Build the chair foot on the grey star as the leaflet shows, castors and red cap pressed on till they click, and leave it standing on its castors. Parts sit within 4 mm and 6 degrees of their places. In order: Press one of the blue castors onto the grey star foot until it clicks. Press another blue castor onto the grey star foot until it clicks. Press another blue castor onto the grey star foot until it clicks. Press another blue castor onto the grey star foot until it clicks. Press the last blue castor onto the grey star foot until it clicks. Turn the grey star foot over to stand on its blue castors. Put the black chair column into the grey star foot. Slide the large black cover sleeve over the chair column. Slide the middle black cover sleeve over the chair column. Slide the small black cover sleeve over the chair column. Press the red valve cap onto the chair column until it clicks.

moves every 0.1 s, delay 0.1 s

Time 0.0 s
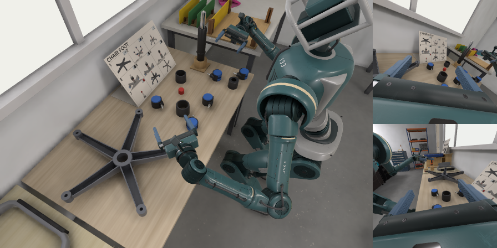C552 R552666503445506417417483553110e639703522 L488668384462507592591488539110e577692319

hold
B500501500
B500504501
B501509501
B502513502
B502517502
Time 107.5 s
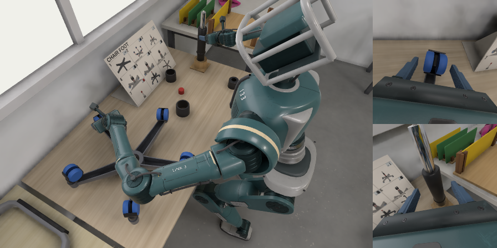C552 R530677545456541580588500548078e628642509 L407707416447564555572500569080e470658319

L492511509
L493508507
L496504504
hold
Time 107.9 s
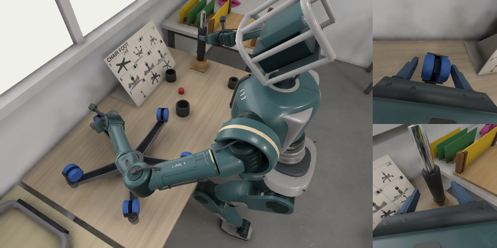C552 R530677545456541580588500548078e628642509 L404711420447564555572500569080e470661325

hold
L500500500500500500491
hold
L500500500500500500491
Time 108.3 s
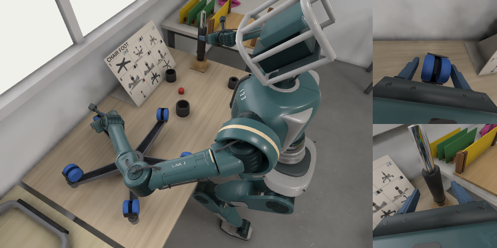C552 R530677545456541580588500548078e628642509 L404711420447564555572500569071e470661325

L500500500500500500491
L500500500500500500491
L500500500500500500491
L500500500500500500491
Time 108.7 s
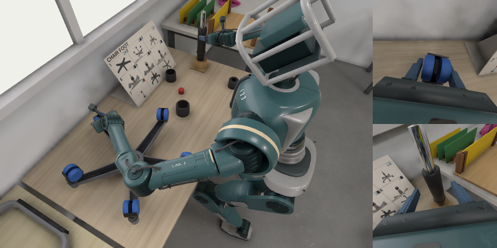C552 R530677545456541580588500548078e628642509 L404711420447564555572500569054e470661325

L500500500500500500491
hold
hold
L501500501500500500491
L504500504500502500500
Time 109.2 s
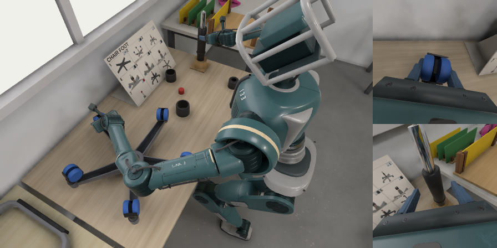C552 R530677545456541580588500548078e628642509 L404711420447564555572500569051e470661325

L509500508500506500500e499495500
L518500514500511500500e498495502
L525500519500515500500e499495501
L532500521500518500500e499496501
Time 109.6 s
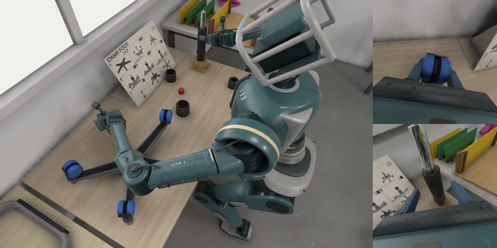C552 R529677545456541580588500548078e628642509 L409711424453564560579500561050e469660326

L536500521500520500500e499496501
L538500519500521500500
L538499517500520500500
L535496513501518501500
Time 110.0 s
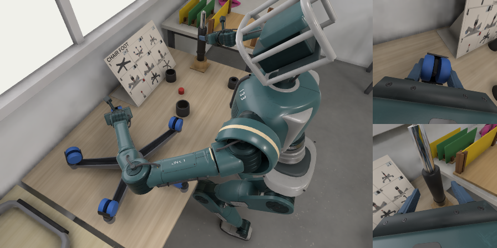C552 R530677545456541580588500548078e628642509 L424711432472565571593500537050e469658326

L530491510501515501500
L519482507502510501500
L510474506502507501500
L503469504501503500500
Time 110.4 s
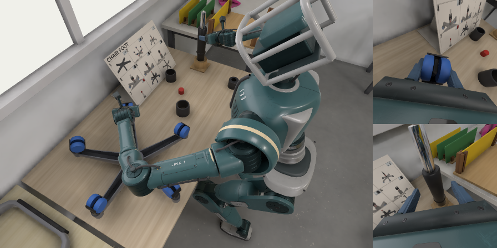C552 R529677545456541580588500548078e628642509 L434707436485562577598500519051e469659325

L500465504501501500500
L498462504501500501500
L499459504500500501500
L498455504500499501500
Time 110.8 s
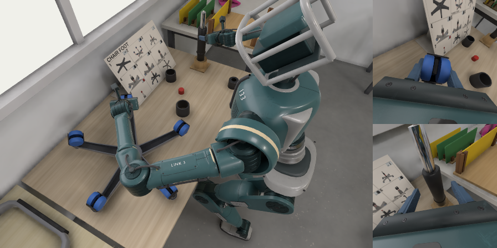C552 R529677545456541580588500548078e628642509 L435694438486559580599500517051e469655324

L498450505501500500500e496476504
L499448505501500500500
L499448505501500500500
L499450506501499500500
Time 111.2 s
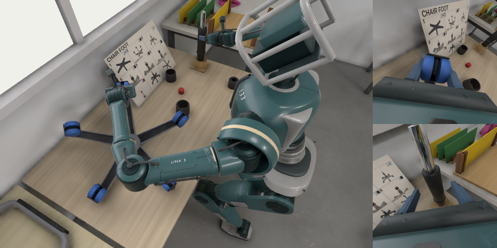C552 R529677545456541580588500548078e628642509 L434676440486556582599500517050e468648324

L499452506501499501500
L500454507501500501500
L499457506501500501500
L499460506501500501500
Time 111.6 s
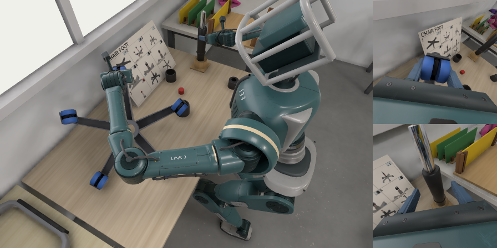C552 R529677545456541580588500548078e628642509 L434658443485552584598500518051e467641326

L499463506500500501500
L500466507500500501500
L499468506500500501500
L500473506499500501500
